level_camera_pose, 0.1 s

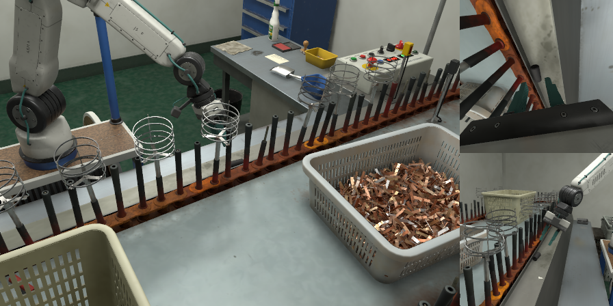R 0 633 937, 41 89 -20, -42 38 82, 35. Camera 869, 2 59 81, 100 -3 0
R500658484541589480458538582035

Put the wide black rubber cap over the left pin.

R500659484541589480458538582035
